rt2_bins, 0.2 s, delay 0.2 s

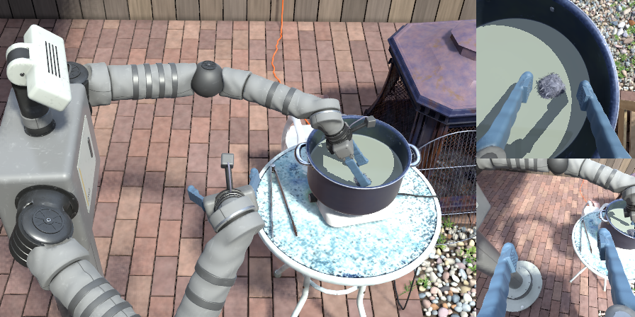R 422 -156 544, -6 85 -53, 97 16 15, 124. L 833 172 215, 51 -6 -86, -12 -99 0, 70. Camera 391 -1096 1578, 5 70 -71, 100 -6 0

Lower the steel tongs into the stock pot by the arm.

0 128 128 128 128 128 128 0 106 145 150 126 127 111 110
